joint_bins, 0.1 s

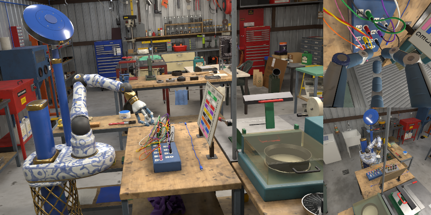R joints -103 52 -109 130 45 41 -8, 455 39 1112, 50 -34 -79, 78 -21 59, 18, tips 0 -17 146, 15 8 147, -15 8 147. Torso joints 579. Base. Camera 471 -1662 1685, 3 96 -27, 100 -6 -7

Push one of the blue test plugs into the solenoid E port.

142 124 133 115 111 137 115 32 128 128 128 128 128 128 128 128 128 128 128 128 128
